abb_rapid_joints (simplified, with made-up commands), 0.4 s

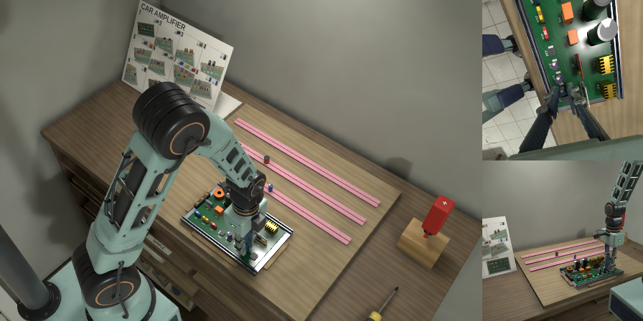R joints 23 24 12 134 -11 23 -91, 364 -72 64, 0 0 -100, 100 -1 0, 20. Torso joints 382. Base. Camera -132 -469 1170, 49 41 -77, 63 -77 0
MoveAbsJ [22.9,23.8,11.7,133.8,-11.5,23.4,-91.2], v10, fine, tool0;
g_MoveTo 19.9;
Set_torso [381.6];
Set_base [0.0,0.0,0.0];

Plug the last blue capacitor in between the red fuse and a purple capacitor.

MoveAbsJ [24.0,21.4,12.8,133.8,-10.5,25.7,-92.1], v40, fine, tool0;
g_MoveTo 19.5;
